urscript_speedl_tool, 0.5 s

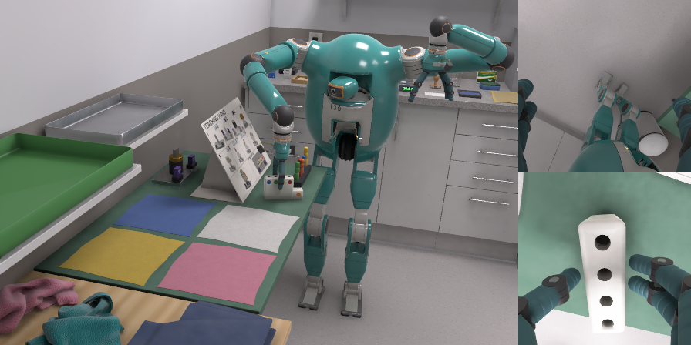R 93 712 1760, -1 100 0, -7 0 100, 45, tips 0 -32 145, 12 31 146, -12 30 147. L 607 422 1869, 0 100 0, -96 0 -27, 126, tips 0 75 145, 12 -74 147, -12 -74 147. Base. Camera 776, 1 36 93, 100 -3 0

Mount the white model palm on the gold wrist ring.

speedl(in_tool([0.001, 0.000, 0.008, 0.00, 0.00, 0.00]), a=5) # right
rq_move(181) # right
set_thumb([0.000, 0.009, 0.000]) # right
set_index([0.000, -0.008, 0.000]) # right
set_middle([0.000, -0.010, 0.001]) # right
speedl(in_tool([0.000, 0.000, 0.000, 0.00, 0.00, 0.00]), a=5) # left
rq_move(0) # left
set_thumb([0.000, 0.000, 0.000]) # left
set_index([0.000, 0.000, 0.000]) # left
set_middle([0.000, 0.000, 0.000]) # left
set_base([0.000, 0.000, 0.000])
